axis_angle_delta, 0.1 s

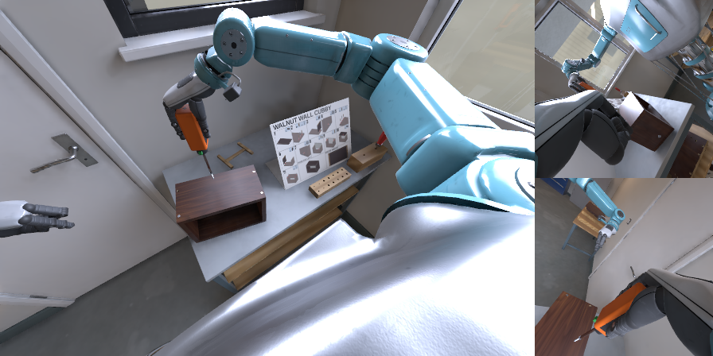R 491 -82 1196, 7 12 -99, 50 86 14, 38, tips 12 12 128, 23 65 129, 3 64 135. L 482 246 1089, 9 -36 -93, 32 89 -32, 0, tips 21 -44 81, 17 -48 124, 6 -43 74. Base. Head -34 52. Camera 97 -41 1470, 51 -34 -79, -55 -83 0

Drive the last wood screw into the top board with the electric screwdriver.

right position: 2.0 5.0 0.0; rotation: 0.20 -0.98 0.00 0.7; gripper: 2.3; thumb: 0.0 1.6 0.0; index: -0.1 -0.9 -0.1; middle: 0.1 -1.3 -0.4
left position: 0.0 0.0 -0.1; thumb: 0.1 -0.1 0.0; index: 0.0 0.0 0.0; middle: 0.0 0.0 0.0
base: 0.0 0.0 0.0
